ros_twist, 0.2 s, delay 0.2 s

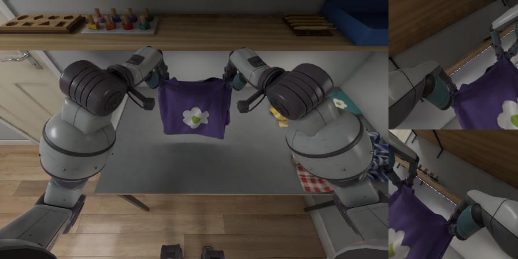R 595 -116 1166, 54 17 -82, 79 25 57, 0, tips 22 43 153, 30 62 155, 4 57 153. L 598 106 1167, 53 -17 -83, -79 25 -55, 0, tips 20 -44 153, 30 -65 156, 4 -59 154. Base. Head 0 54. Camera 157 0 1486, 58 0 -81, 0 -100 0

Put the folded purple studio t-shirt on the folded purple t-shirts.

right_twist: {linear: {x: 0.000, y: 0.000, z: 0.000}, angular: {x: 0.00, y: 0.00, z: 0.00}}
right_gripper: {position: 0.000}
right_thumb: {thumb_x: 0.000, thumb_y: 0.000, thumb_z: 0.000}
right_index: {index_x: 0.000, index_y: 0.000, index_z: 0.000}
right_middle: {middle_x: 0.000, middle_y: 0.000, middle_z: 0.000}
left_twist: {linear: {x: 0.000, y: 0.000, z: 0.000}, angular: {x: 0.00, y: 0.00, z: 0.00}}
left_gripper: {position: 0.000}
left_thumb: {thumb_x: 0.000, thumb_y: 0.000, thumb_z: 0.000}
left_index: {index_x: 0.000, index_y: 0.000, index_z: 0.000}
left_middle: {middle_x: 0.000, middle_y: 0.000, middle_z: 0.000}
cmd_vel: {linear: {x: -0.003, y: 0.070}, angular: {z: 0.00}}
head: {pan: 0.00, tilt: 0.00}
